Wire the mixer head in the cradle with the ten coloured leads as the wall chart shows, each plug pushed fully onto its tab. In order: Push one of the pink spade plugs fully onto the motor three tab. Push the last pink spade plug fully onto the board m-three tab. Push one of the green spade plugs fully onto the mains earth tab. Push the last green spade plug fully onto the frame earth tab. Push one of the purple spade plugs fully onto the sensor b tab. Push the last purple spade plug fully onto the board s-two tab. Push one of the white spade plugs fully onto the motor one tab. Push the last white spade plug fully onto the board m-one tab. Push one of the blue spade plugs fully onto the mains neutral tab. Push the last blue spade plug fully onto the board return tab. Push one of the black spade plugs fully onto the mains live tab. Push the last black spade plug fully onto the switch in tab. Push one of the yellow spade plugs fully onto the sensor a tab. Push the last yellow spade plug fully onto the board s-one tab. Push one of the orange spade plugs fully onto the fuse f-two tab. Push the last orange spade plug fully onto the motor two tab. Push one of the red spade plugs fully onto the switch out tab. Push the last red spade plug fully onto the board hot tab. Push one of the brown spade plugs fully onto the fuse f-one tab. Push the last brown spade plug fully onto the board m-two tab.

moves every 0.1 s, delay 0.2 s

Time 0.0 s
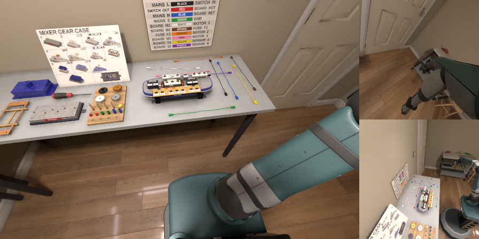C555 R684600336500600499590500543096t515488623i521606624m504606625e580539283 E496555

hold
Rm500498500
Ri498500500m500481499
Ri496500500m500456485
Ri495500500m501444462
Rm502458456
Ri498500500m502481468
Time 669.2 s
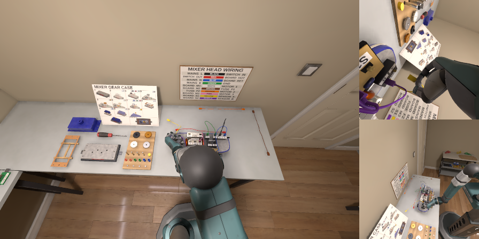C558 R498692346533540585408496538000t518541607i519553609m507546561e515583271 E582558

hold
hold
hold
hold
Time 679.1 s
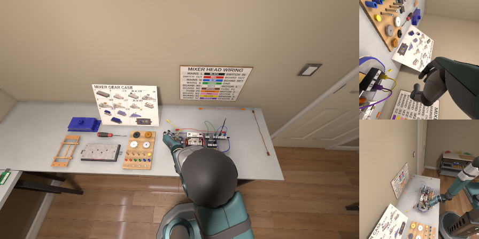C558 R496680340529558576412485545008t518531607i518564608m506544574e516568264 E582558

R501488502483514518500
R501489502485513516500
R501490502487512514500
R501492501489511512500
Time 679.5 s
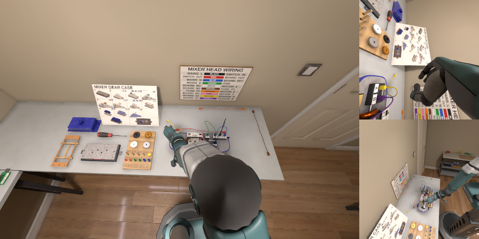C558 R496675340522582552429477566008t518531607i518564608m506544574e520559258 E582558

R501493501490510511500
R501494501492509509500
R501495501493508507500
R500496501495506505500
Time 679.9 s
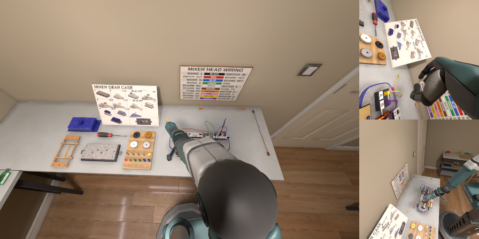C558 R496672340513593535445477580008t518531607i518564608m506544574e522555255 E582558

R500497501496504504500
R501498500498503502500
hold
hold
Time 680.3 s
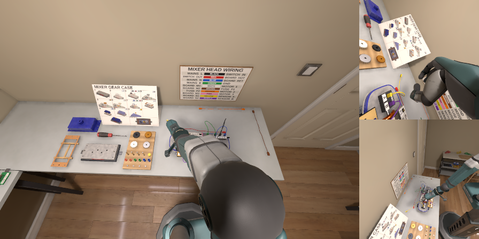C558 R496671340509596527453480586008t518531607i518564608m506544574e523553254 E582558

R500500500500500500500
hold
B496500496
B488500487
B477501475
B466501464
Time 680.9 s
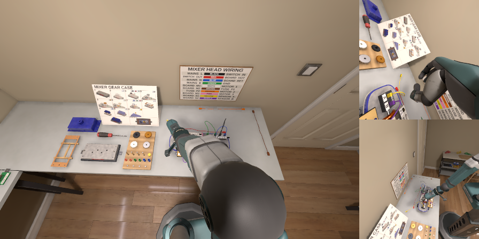C558 R496671340508596527454480586008t518531607i518564608m506544574e522553254 E582558

B455502454
R500500500 B447503445
B441503438
B436504435
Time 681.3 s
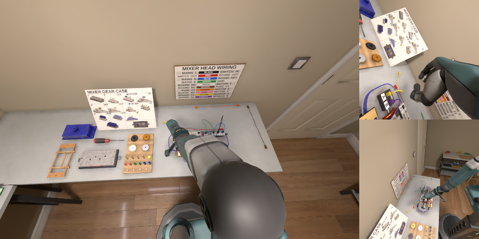C558 R496671340508596527454480586008t518531607i518564608m506544574e522553254 E582558

B433504431
R500500500 B432504429
B434504431
B437504433
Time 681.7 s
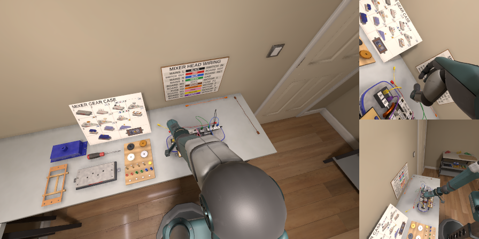C558 R497671340509596527454480586008t518531607i518564608m506544574e523553254 E582558

B441504439
B448503447
B456502456
B466502466
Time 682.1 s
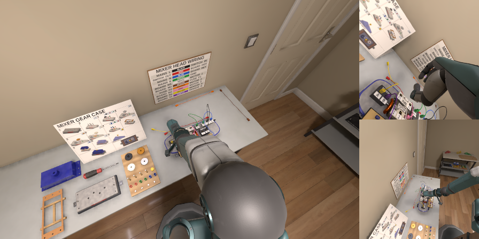C558 R497671340509596527454480586008t518531607i518564608m506544574e523553254 E582558

R501500500 B477501476
B489501489
R500500500 B493501499
B487501504
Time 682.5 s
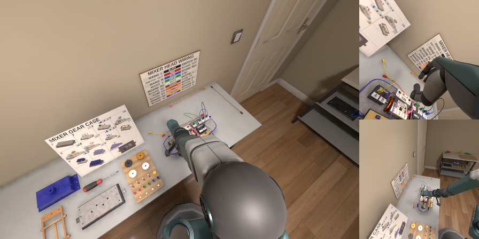C558 R497671340509596527454480586008t518531607i518564608m506544574e523553254 E582558

B473500510
B460500517
B449499522
R499500499 B442499525
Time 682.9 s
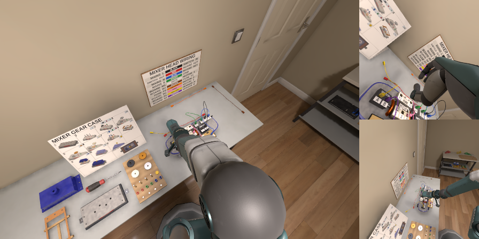C558 R496671340508596527454480586008t518531607i518564608m506544574e521553254 E582558

B438499526
B437499525
B440499525
B446499523
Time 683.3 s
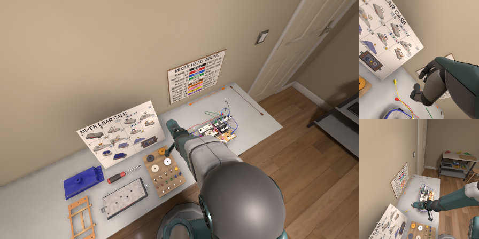C558 R496671340508596527454480586008t518531607i518564608m506544574e522553254 E582558

B455499520
B466499515
B480499510
hold
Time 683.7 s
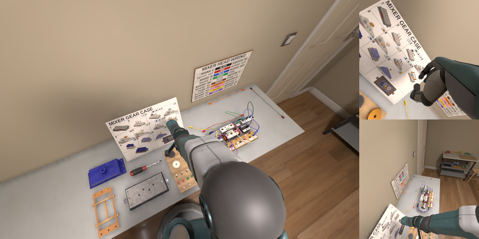C558 R497671340509596527454480586008t518531607i518564608m506544574e523553254 E582558

hold
hold
hold
hold
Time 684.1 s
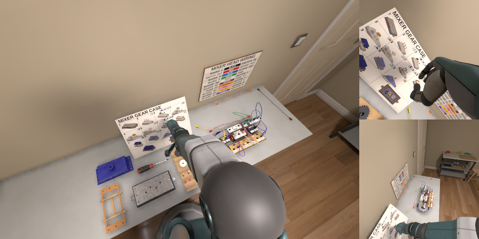C558 R497671340509596527454480586008t518531607i518564608m506544574e523553254 E582558

hold
hold
R508502506498504502500t500502500i500499500 B500500500
R517506514497509505500t500507497i501493497m500500499
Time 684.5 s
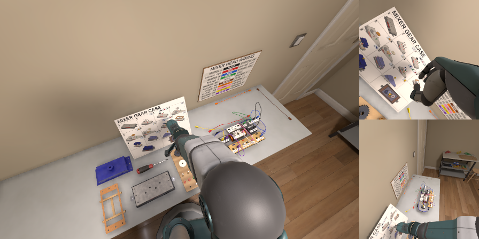C558 R496671340509596527454480586008t518531607i518564608m506544574e523553254 E582558

R528510523495515509500t500504500i501495500m499500500
R536512529493519511500t501508496i502492496m500500499
R542513534492522513500t500499501i500500501m500500501
R545514536493524513500t501505497i501493497m500500499
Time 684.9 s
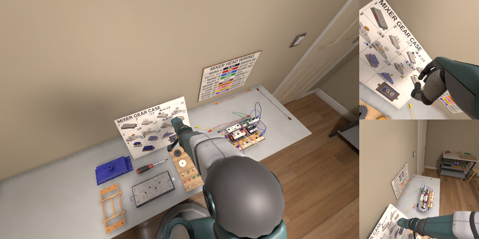C558 R503673345505597522466481592001t518535605i518559607m506543574e525556257 E582558

R547516536494524514500t499497502i499503502m500500501
R547517535494524513500
R545523534495522512500
R542530531496520511500
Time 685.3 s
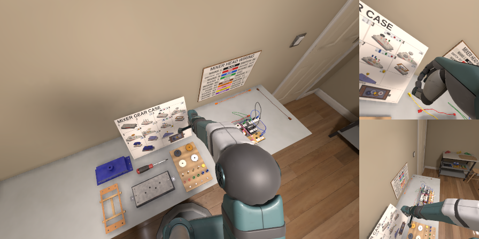C558 R520680360491599511502489599000t518538604i519555605m506543573e533566266 E582558

R535539525497515508500
R527546519498511505500
R518547512500506503500
R511545507501503501500
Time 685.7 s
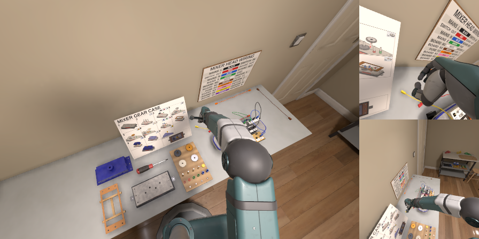C558 R536692373478597508532499595001t518535606i518559607m506543575e541582275 E582558

R507539505
R506531503
R504522502
R503516501
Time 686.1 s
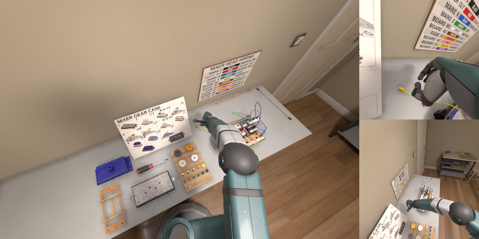C558 R541711377476597509538501593001t518535606i518559607m506543575e544600280 E582558

hold
R501502500
R500500500500500500500
hold
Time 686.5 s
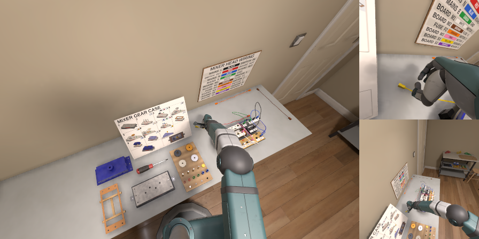C558 R543718378476597510538500593001t518535606i518559607m506543575e544608281 E582558

hold
R498506500
R495513501
R493520501500499500500
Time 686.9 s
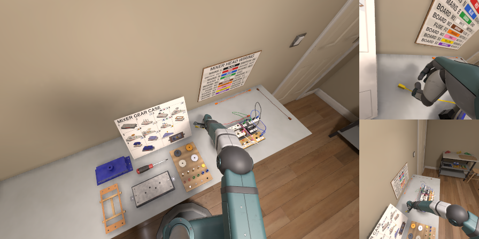C558 R543718378476597509538500593001t518535606i518559607m506543575e544608281 E582558

R493523501
R495523501501499500500
R497520501
R499515500
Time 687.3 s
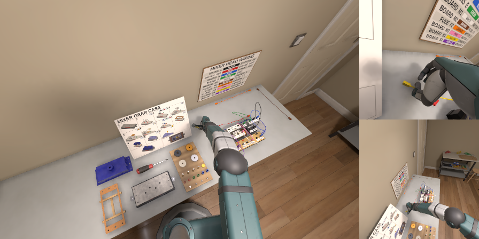C558 R540726378476597509537501593001t518535606i518559607m506543575e543616281 E582558

R499510499500500500500
R500505500
hold
hold
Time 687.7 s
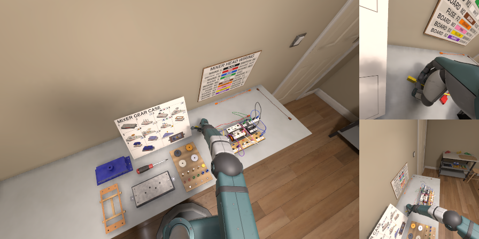C558 R539733378476597509536500593001t518535606i518559607m506543575e542623280 E582558

hold
R499499499
R497499499t500505500i500496500
hold
R499500500i500496500
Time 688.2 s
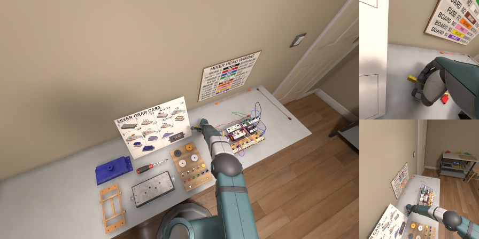C558 R539733378476597509536500593001t518535606i518559607m506543575e542624280 E582558

Rt500503500i500495500
hold
Rt500497500i501495500
Ri501495499
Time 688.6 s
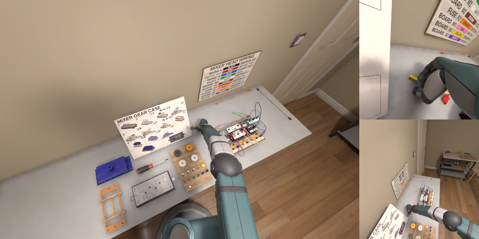C558 R538733379476597509536500593000t518540606i519555608m506543574e542624280 E582558

Rt500500499i500499499
Rt501510495i501493495m500500498
Rt502516492i503489492m500500497
Rm500500497
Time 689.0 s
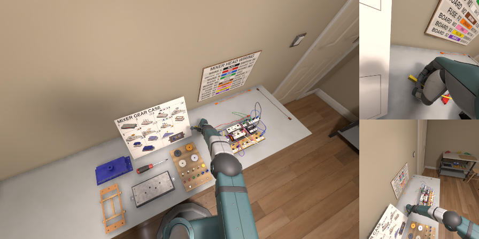C558 R538733379476597509536500593000t518537607i519552608m506543574e542624280 E582558

Rm500500497
Ri502489493m500500497
Rm500500497
Rm500500497
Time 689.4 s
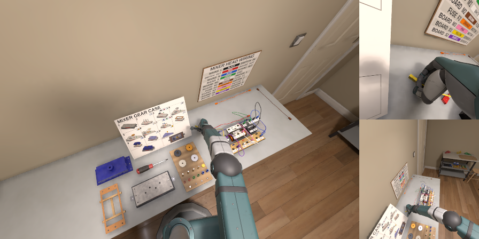C558 R538733378476597509536500593000t518540606i519551607m506544571e542624280 E582558

Rt502513492m500500497
Ri502489493m500500497
Rm500500497
Rm500500497
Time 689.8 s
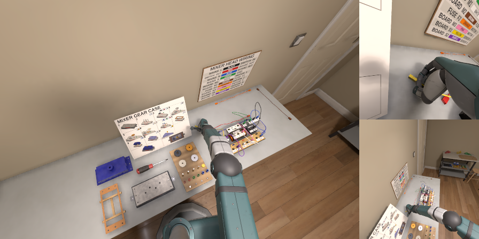C558 R538733379476597509536500593000t518541606i520551607m506544567e542624280 E582558

Rm500501498
Rm500501498
R500496500m500501499
R501489500
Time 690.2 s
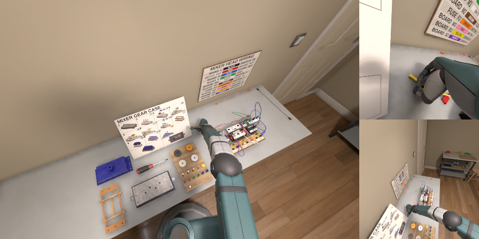C558 R538733379476597509536500593000t518541606i519551607m506544564e542624280 E582558

R501481499
R502476499
R503474499
R504475499500501500500
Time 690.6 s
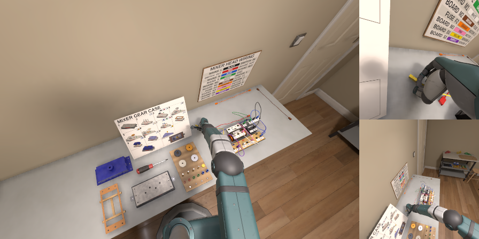C558 R539729378476597509536500593000t518541606i519551607m506545563e542619281 E582558

R504478499
R504481499
R503485499
R502489499
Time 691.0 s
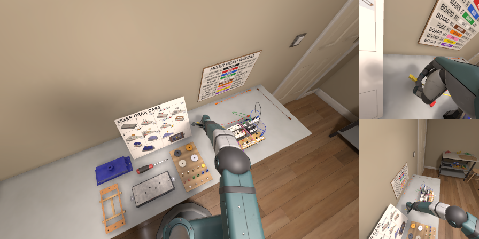C558 R540719378476596510537500593000t518541606i519551607m506545563e543608281 E582558

R502494499
R501496500
hold
hold
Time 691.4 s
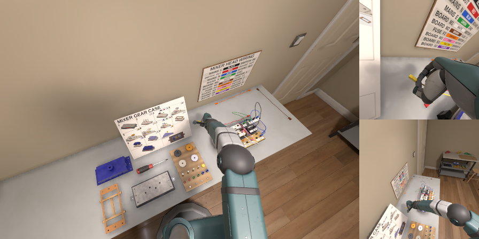C558 R541714378476597510537500593000t518541606i519551607m506545563e544604280 E582558

R500499499
R501491498
R501480497500501500500
R502468496
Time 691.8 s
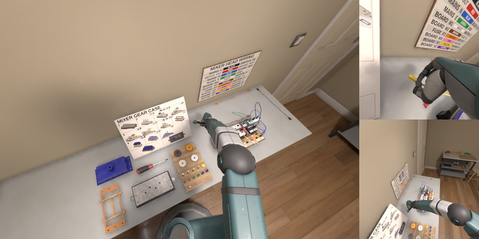C558 R541713377476597510537500593000t518541606i519551607m506545563e544603280 E582558

R503458494
R503451491500499499500t502514491i503488492
R504449488501497497500
R508455481503490491500t503517489i504485490
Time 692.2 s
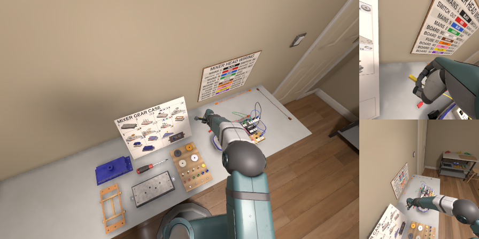C558 R543698376476597510538499593000t518541606i519551607m506545563e544591278 E582558

R510465474505484484500t503519487i504483488
R511479471506481480500t504522484i505481485
R511491471506480478500t504525481i505479483
R511497471506480477500t505527478i506477480
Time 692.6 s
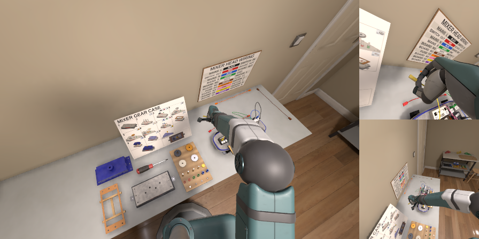C558 R546681367491599514521488597000t518541607i519551607m506545563e544572270 E582558

R510499471506481477500t504524481i505480483m500501499
R510499471506482476500t503521485i504482487m500501498
R511499471506483475500t503517488i503485490m500501498
R514500471506484474500t502514491i502488492
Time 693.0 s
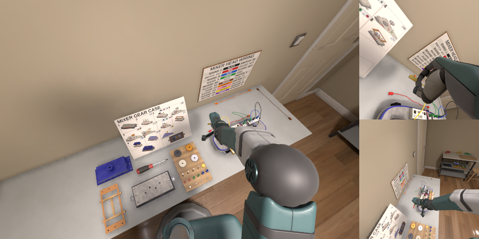C558 R552679355519595525487478597000t517541607i519551607m506545562e545563264 E582558

R517502472505485473500t502516490i503487491m500500501
R522502474505487473500t502515490
R528503476505489472500t502514491i502488492m500499501
R535505478504491471500
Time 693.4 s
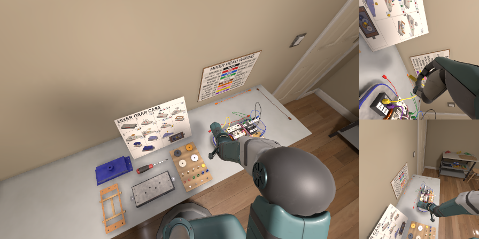C558 R559679343546579540456481588000t518541607i519551608m506546561e547560262 E582558

R540507480504493471500
R540509483503496473500
R537511487502497476500t503517488i503485489m500500501
R530515490501499482500
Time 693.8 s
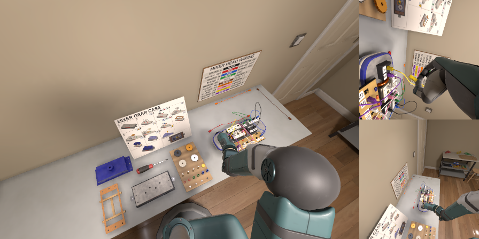C558 R575680335568552552441497581000t518541607i519551608m506545562e552563263 E582558

R522517492500500487500t502514490i502488491
R513516495500500492500
R505513498
R502507499
